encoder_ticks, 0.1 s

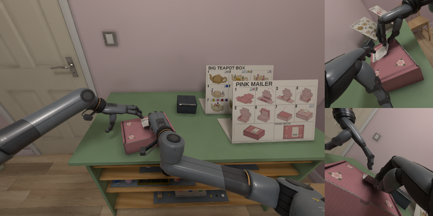R joints 41 37 -62 112 -22 -60 81, 605 32 908, 64 20 -74, 72 17 67, 0, tips 16 35 124, 24 50 125, 6 52 125, -13 49 121. L joints 51 63 -41 96 105 -58 -32, 623 158 890, 2 -20 -98, -42 89 -19, 96, tips 16 36 107, 32 -130 107, 6 -131 107, -20 -131 104. Torso joints 546. Base. Camera 139 -3 1319, 82 -2 -57, -3 -100 0
2511,2474,1342,3326,1797,1370,2973,0,16,35,124,24,50,125,6,52,125,-13,49,121,2628,2761,1577,3138,3241,1385,1690,96,16,36,107,32,-130,107,6,-131,107,-20,-131,104,546,0,0,2048

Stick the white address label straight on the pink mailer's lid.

2511,2474,1343,3326,1798,1370,2972,8,17,31,124,24,58,126,6,59,125,-13,57,122,2687,2713,1522,3106,3179,1349,1735,96,17,37,106,32,-130,107,6,-132,107,-21,-130,105,546,0,0,2048
